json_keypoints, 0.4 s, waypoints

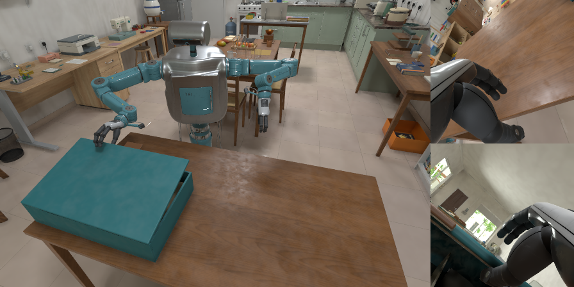R 658 -373 993, 75 -27 -61, 57 -21 80, 54, tips 15 12 124, 21 81 125, 4 81 125. L 482 332 951, 0 -1 -100, -100 0 0, 57, tips 15 -11 124, 21 -83 125, 4 -83 125. Base. Camera 1465 87 1592, -80 1 -60, 3 100 -2
{"right": {"points": [568.2, -339.9, 1065.9, 636.8, -365.0, 963.7, 679.0, -380.4, 1022.7], "thumb": [15.3, 12.3, 124.5], "index": [21.3, 81.4, 125.1], "middle": [4.1, 81.4, 125.3]}, "left": {"points": [482.5, 332.7, 1070.7, 444.0, 332.0, 950.8, 520.6, 331.7, 950.7], "thumb": [14.8, -11.1, 124.2], "index": [21.2, -82.7, 125.2], "middle": [3.8, -82.9, 125.2]}, "base": [0.0, 0.0, 0.000]}

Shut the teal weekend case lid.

{"right": {"points": [565.1, -339.5, 1058.5, 633.8, -364.7, 956.6, 675.4, -379.8, 1014.4], "thumb": [15.7, 13.5, 124.0], "index": [21.3, 81.3, 125.1], "middle": [4.1, 80.6, 125.2]}, "left": {"points": [482.3, 332.7, 1070.7, 443.6, 332.0, 950.8, 520.7, 331.7, 950.7], "thumb": [14.9, -11.2, 124.1], "index": [21.1, -82.1, 125.2], "middle": [3.8, -83.1, 125.2]}, "base": [-0.1, 0.1, 0.000]}
